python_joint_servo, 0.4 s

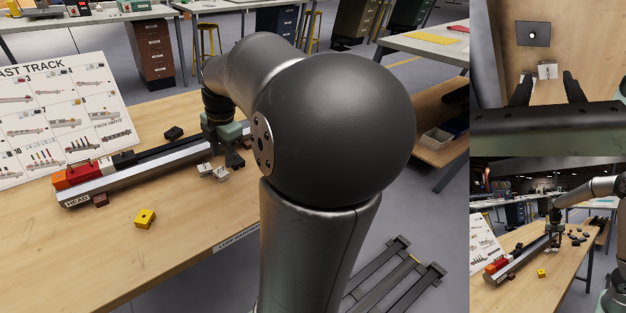R joints 1 2 -12 109 1 69 64, 428 -93 923, 0 0 -100, -98 -20 0, 47. Torso joints 311. Base. Head -30 41. Camera 6 108 1331, 66 -37 -66, -49 -87 0
arm.servo_j([0.025, 0.031, -0.217, 1.905, 0.009, 1.209, 1.124])
arm.gripper.move(0.047)
torso.move(0.311)
base.move(0.000, 0.000, 0.000)
head.move(-0.518, 0.714)

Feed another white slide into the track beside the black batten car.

arm.servo_j([0.028, 0.075, -0.216, 1.999, 0.021, 1.071, 1.116])
